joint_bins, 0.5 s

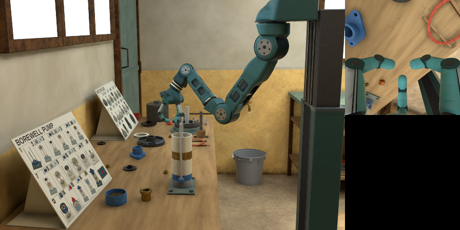R joints 36 29 106 28 -104 149, 476 -229 143, -1 0 -100, -99 -15 1, 33, tips 0 -25 136, 21 12 136, -21 12 136. Torso joints 638. Base. Camera 335 1666 565, 8 -98 -20, -100 -7 -2

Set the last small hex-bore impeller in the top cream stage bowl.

77 133 92 124 156 114 57 128 128 128 128 128 128 128 128 128 128 128 128 128
